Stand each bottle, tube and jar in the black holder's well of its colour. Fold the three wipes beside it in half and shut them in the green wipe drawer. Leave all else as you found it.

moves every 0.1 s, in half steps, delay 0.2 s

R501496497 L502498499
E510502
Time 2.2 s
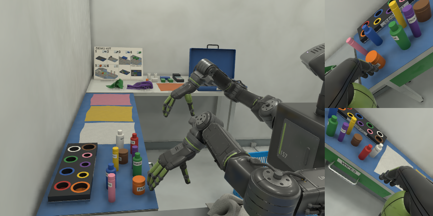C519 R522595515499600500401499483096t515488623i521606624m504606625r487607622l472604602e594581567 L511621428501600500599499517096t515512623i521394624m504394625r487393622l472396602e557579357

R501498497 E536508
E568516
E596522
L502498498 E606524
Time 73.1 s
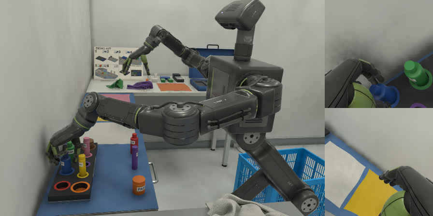C519 R471565577499600500401499483096t515488623i521606624m504606625r487607622l472604602e544551629 L426613442500600500599500517039t515481625i524426625m506426625r490459561l478460555e514561401

Lr500500502
L502496499r500500502
L502488499r500500502l500500502
L502476499
L502466499
L502458499r500501501
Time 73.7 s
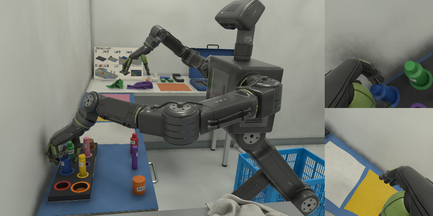C519 R471565577499600500401499483096t515488623i521606624m504606625r487607622l472604602e544551629 L426613442500600500599500517038t515480625i524426625m507426625r490459565l479460558e514560401

L502450499
L502448499
L502464499
hold
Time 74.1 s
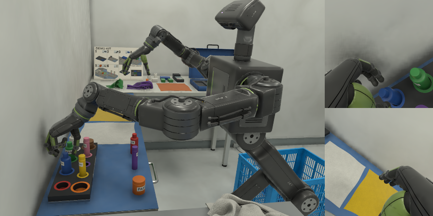C519 R471565577499600500401499483096t515488623i521606624m504606625r487607622l472604602e544551629 L426604442500600500599500517038t515480625i524426625m507426625r490460566l478461559e514557401

hold
hold
L527486492t500512500i500488500m500489500
L555476485m500488500
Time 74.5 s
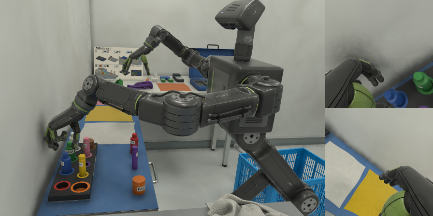C519 R471565577500600500401499483096t515488623i521606624m504606625r487607622l472604602e544551629 L426600441500600500599500517038t515480625i524426625m507426625r490460566l478461559e514554401

L573478479
L582490477
L586496478
L588498479
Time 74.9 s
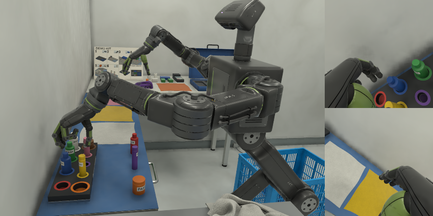C519 R471565577499600500401499483096t515488623i521606624m504606625r487607622l472604602e544551629 L438597439499600500599501517061t515491625i524415625m507415625r490460566l478461559e520553393

L588500479
L586500476
L586500476
L588500477
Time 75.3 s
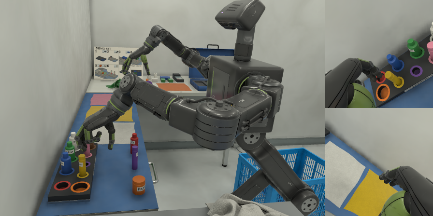C519 R471565577499600500401499483096t515488623i521606624m504606625r487607622l472604602e544551629 L456596434499600500599501517062t515492625i524415625m507414625r490460566l478461559e531553382

L588500479
L586502478
L582512479
L570526483
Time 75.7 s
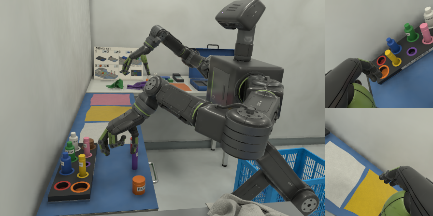C519 R471565577500600500401500483096t515488623i521606624m504606625r487607622l472604602e543551629 L475597430499600500599501517062t515492625i524415625m507414625r490460566l478461559e545553373

L546546489
L520562495
L504564499
L500556500
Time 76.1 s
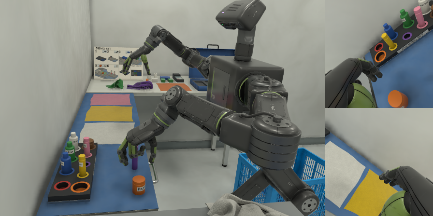C519 R471565577499600500401499483096t515488623i521606624m504606625r487607622l472604602e543551629 L487604427500600500599500517062t515492625i524415625m507414625r490460566l478461559e557555368

L500548500
L500540500
L502532499
L502524499
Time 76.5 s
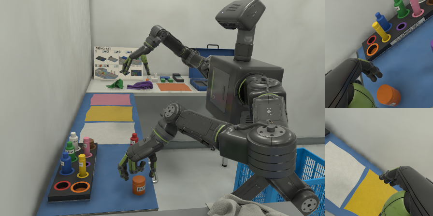C519 R471565577499600500401499483096t515488623i521606624m504606625r487607622l472604602e543551629 L487616427500600500599500517062t515492625i524415625m507414625r490460566l478461559e557560368

L500514498
hold
hold
hold
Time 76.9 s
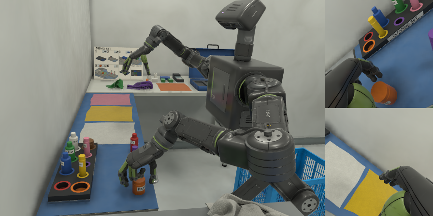C519 R471565577499600500401499483096t515488623i521606624m504606625r487607622l472604602e543551629 L487621427500600500599500517062t515492625i524415625m507414625r490460566l478461559e557562369

hold
Lt500495500i500506500m500505500
hold
Li500505500m500505500
Lt499496500i500505500m500505500
Lt499496500i500505500m500505500
Lt500496500i500505500m500505500
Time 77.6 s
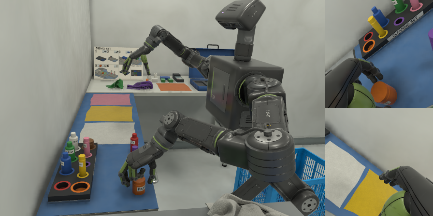C519 R471565577499600500401499483096t515488623i521606624m504606625r487607622l472604602e543551629 L487621427500600500599500517053t516487625i524420625m507419625r490460566l478461559e557562369

Lt500496500i500505500m500505500
Lt500496500i500505500m500505500
Lt500496500i500505500m500505500
Lt500495500i500505500m500505500
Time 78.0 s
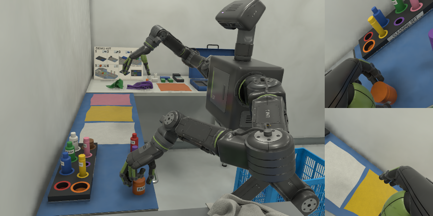C519 R471565577499600500401499483096t515488623i521606624m504606625r487607622l472604602e543551629 L487621427500600500599500517042t515483625i524426625m506425625r490460566l478461559e557562369

Lt500495500i500502500m500505500
Lt500497499m500501499
Lt501493498i499503499m500502498r500500498l500500499
Lt501488498i499505499m500504498r500500497l501500497
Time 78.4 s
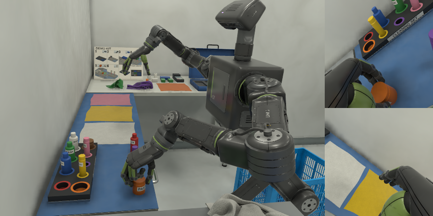C519 R471565577499600500401499483096t515488623i521606624m504606625r487607622l472604602e543551629 L487621427500600500599500517035t515480625i524430626m507430626r490460566l478461559e557562369

Lt501488498m500505499r500500497
Li499506499m500506499r500500497l501499497
Lr500500497
Lr500500497l500500498
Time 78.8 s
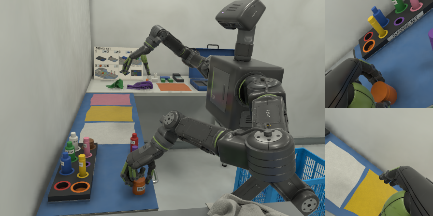C519 R471565577499600500401499483096t515488623i521606624m504606625r487607622l472604602e543551629 L487621427500600500599500517033t515478624i524430625m507430625r490460563l479460557e557562369

Lt500489498r500500497l500500498
hold
Lr500499497l500499498
L500498500
hold
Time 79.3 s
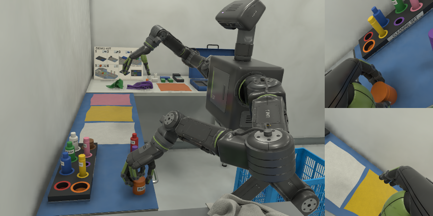C519 R471565577499600500401499483096t515488623i521606624m504606625r487607622l472604602e543551629 L487621427500600500599500517033t515478624i524431625m507430625r490460559l479460554e557562369

Lr499499499l500499498
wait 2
L500480500r500498499e498488500
L500462500e499478498
L494448499
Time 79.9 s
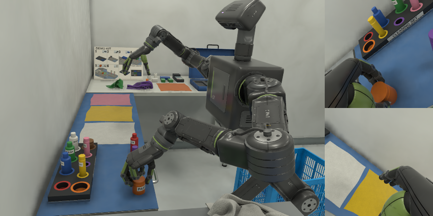C519 R471565577499600500401499483096t515488623i521606624m504606625r487607622l472604602e543551629 L487621427500600500599500517033t515478624i524431625m507430625r490459557l478458551e557562369

L484444496
L458456494
L435476490
L422490489
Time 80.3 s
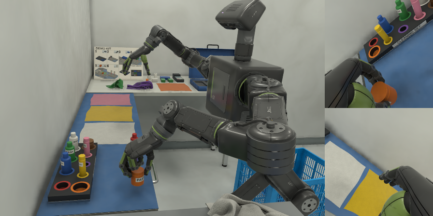C519 R471565577499600500401499483096t515488623i521606624m504606625r487607622l472604602e543551629 L485611427500600500599500517033t515478624i524431625m507430625r490457556l478458551e556558368

L420494490
L422496491
L426498490
L431498489
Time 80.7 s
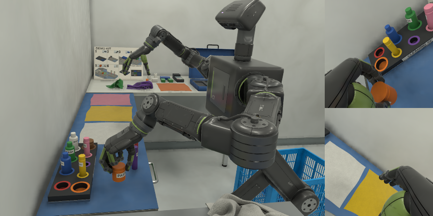C519 R471565577499600500401499483096t515488623i521606624m504606625r487607622l472604602e543551629 L469608425500600500599499517033t515478624i524431625m507430625r490457556l478458551e547557372

L438498491
L446498493
L452498492
L460502494
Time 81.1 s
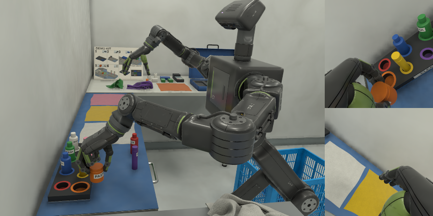C519 R471565577499600500401499483096t515488623i521606624m504606625r487607622l472604602e543551629 L454608422501600500599499517033t515478624i524431625m507430625r490457556l478458551e538558377

L468508494
L481516495
L492518498
L500510498
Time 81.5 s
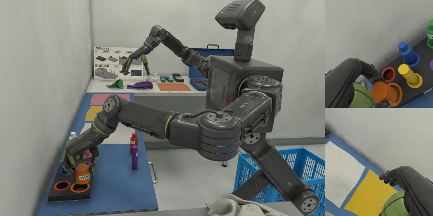C519 R471565577499600500401499483096t515488623i521606624m504606625r487607622l472604602e544551629 L445609421500600500599500517033t515478624i524431625m507430625r490457556l478458551e533559381

hold
hold
hold
hold
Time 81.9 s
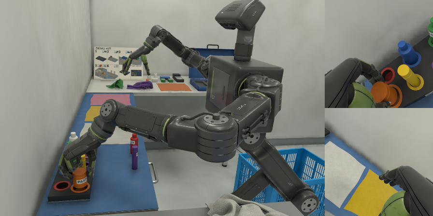C519 R471565577499600500401499483096t515488623i521606624m504606625r487607622l472604602e544551629 L443612421500600500599500517033t515478624i524431625m507430625r490457556l478458551e532560382

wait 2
L502500499
L502504499
L502510499
L500512500
L502514500
L502514499
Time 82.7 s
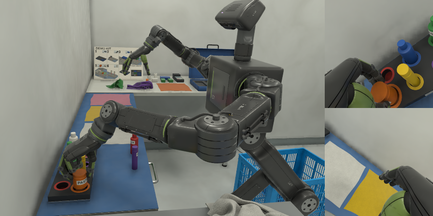C519 R471565577499600500401499483096t515488623i521606624m504606625r487607622l472604602e544551629 L443613421500600500599500517033t515478624i524431625m507430625r490457556l478458551e532561382

L502512499
L500510498
L502508500
L502508500
